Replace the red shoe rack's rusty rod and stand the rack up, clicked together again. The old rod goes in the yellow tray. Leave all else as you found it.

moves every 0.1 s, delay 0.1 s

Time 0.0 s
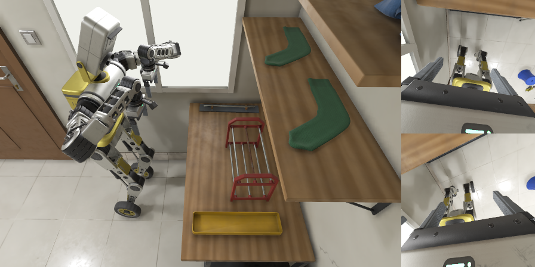C549 R434694426500600500485500401110e401653363 L437700496500600500485500401110e460678556

hold
B500500498
B501500493
B502500485
B503500477
B504500469
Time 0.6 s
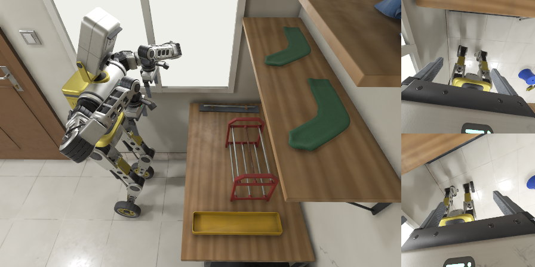C549 R433694425500600500483500402110e399653362 L437700494500600500483500401110e462678553

B505500462
B505500456
R500500499 L500500499 B506500449
R499500499 B507499443
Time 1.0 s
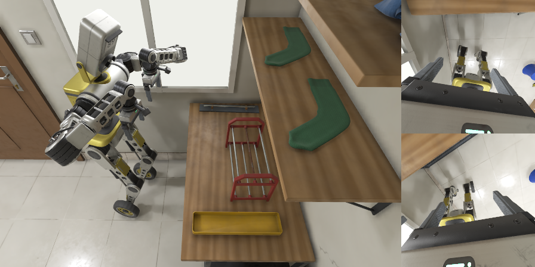C549 R428694418500600500472500404110e388653359 L440700486500600500472500404110e471678543

B508499438
B508499433
B509500428
B509500424
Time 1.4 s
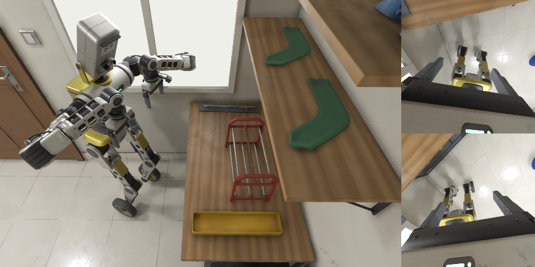C549 R418695407500600500455500411110e368653357 L443700472500600500455500411110e484678522

B510499421
B510499419
B510499417
L500500500 B510499416
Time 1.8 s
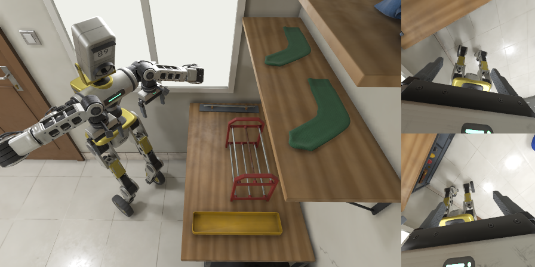C549 R404695396500600500435500424110e343653359 L443700454500600500436500423110e494678493

B510499415
B511499415
B511500416
B510500418
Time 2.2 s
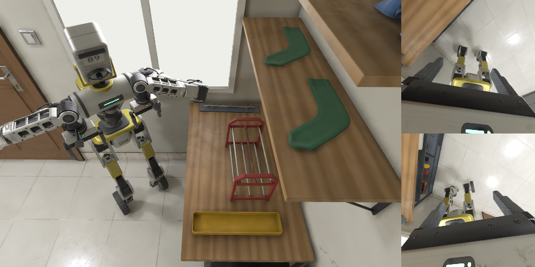C549 R385694389500600500418500442110e317653368 L437700435500600500419500442110e497678459

B509499421
B509499424
B509499428
B509500432
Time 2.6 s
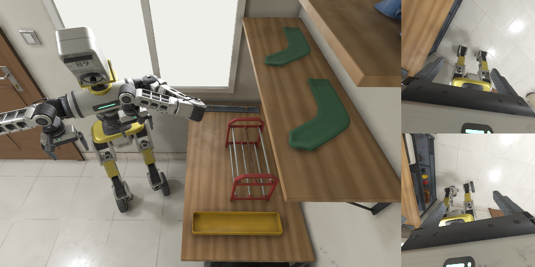C549 R367694386500600500407500463110e296653382 L428700418500600500407500463110e492678428

B508500436
B507500441
B506499448
B506499455
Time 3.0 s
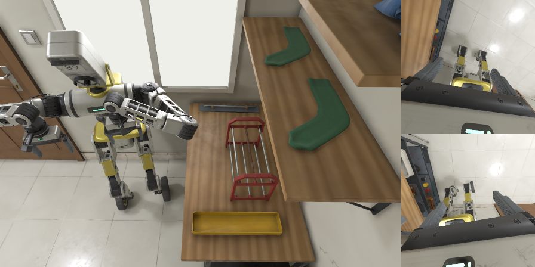C549 R352695387500600500402500482110e282653397 L419700407500600500402500482110e483678404

B505500461
B504500468
R501500500 B503500475
B502500483
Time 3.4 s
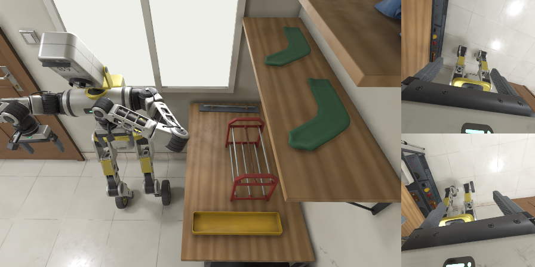C549 R343695389500600500400500494110e274653408 L411700401500600500400500494110e475678391

L501500500 B501500490
R501500500 B503500497
B512500500
B527500501
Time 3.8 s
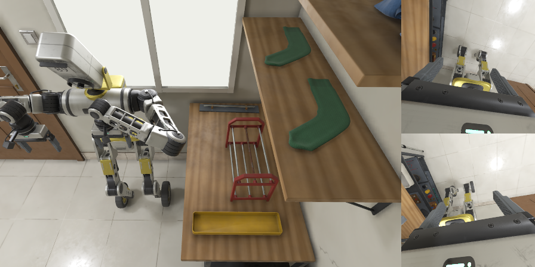C549 R341694390500600500400500497110e273653411 L409700399500600500400500497110e473678387

B541500501
B552500501
B558500500
B560500500
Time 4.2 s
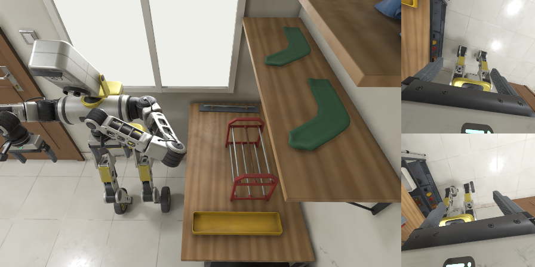C549 R341695374500600500400500497110e273653395 L410700384500600500400500497110e473678372

B558500500
B551500500
B540500500
B526500501
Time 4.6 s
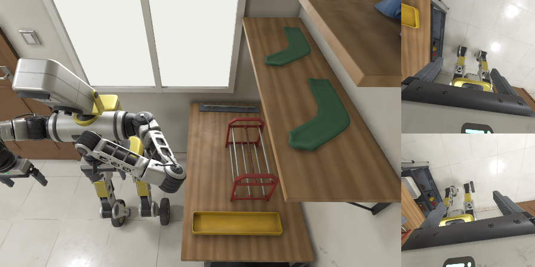C549 R342695349500600500400500497110e274653370 L411701359500600500400500497110e474678347

B511500501
B501500504
B499500510
B501500519
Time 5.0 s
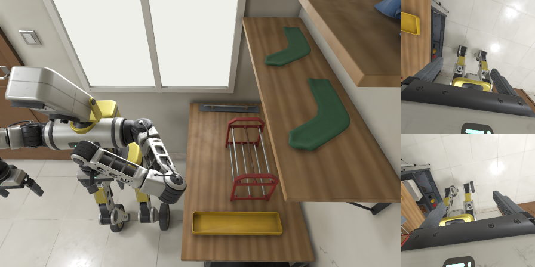C549 R343695342500600500400500497110e275653362 L411700352500600500400500496110e475678340

B504500528
R501500499 B506500536
B506500544
B507500551
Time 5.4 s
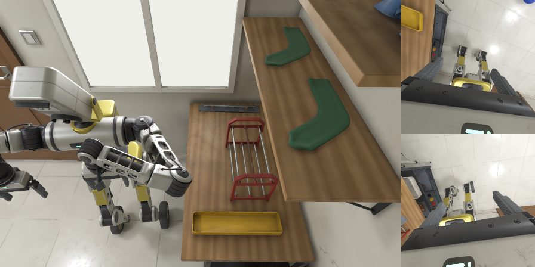C549 R349695338500600500401500489110e279653353 L416700354500600500401500489110e480678346

L501500501 B507501557
B508501563
R501500500 B509501569
B509500574
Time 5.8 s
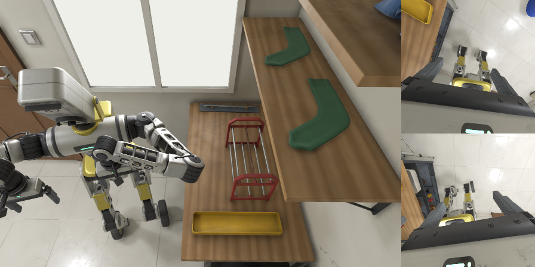C549 R363695330500600500404500472110e292653333 L427700357500600500404500472110e491678361

B509500577
R500500500 B510501580
B510501582
B510501583
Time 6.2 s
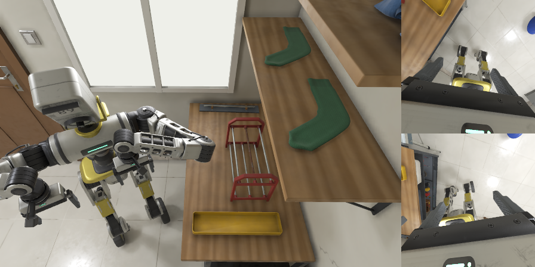C549 R384694324500600500413500451110e314653310 L440700364500600500413500451110e502678382

B510501584
B511501583
B510501582
B510500580
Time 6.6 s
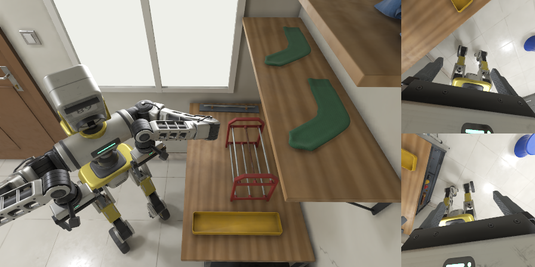C549 R408694322500600500427500431110e344653292 L452700375500600500428500431110e508678408

B509500577
B509501572
B508501567
B508500562
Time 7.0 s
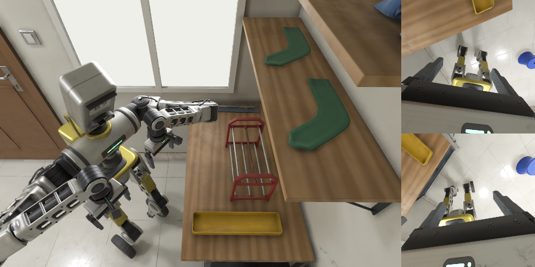C549 R430695326500600500445500416110e374653282 L461700388500600500445500416110e507678433

B507500557
B506500550
B505501542
L500500500 B504500534
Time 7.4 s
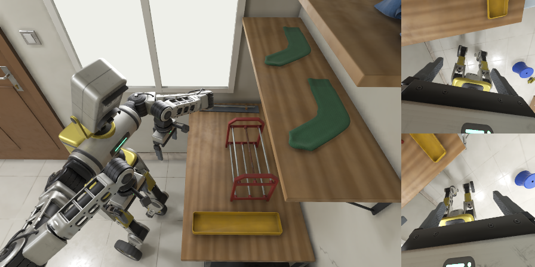C549 R445695332500600500460500408110e398653279 L465700398500600500461500408110e503678450

B503500526
R499500499 B502500518
B502500510
L500500499
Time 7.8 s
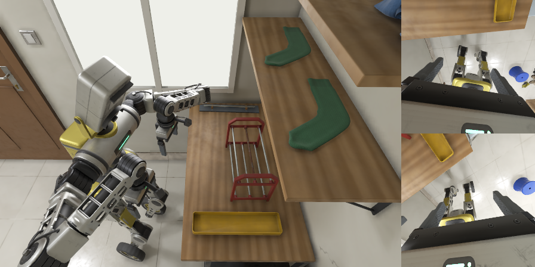C549 R452695336500600500468500405110e409653279 L467700404500600500468500405110e500678459

L500500499
hold
hold
R500500500
